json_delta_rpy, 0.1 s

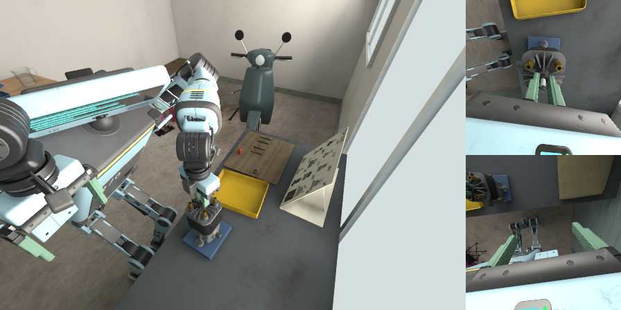R 336 -272 1125, 0 0 -100, 0 -100 0, 110. L 473 -46 961, 0 0 -100, 92 -39 0, 17. Base. Camera 677 -371 1484, -24 70 -67, 95 33 0

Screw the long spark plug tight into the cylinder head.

{"left": {"grip": 0.12}}
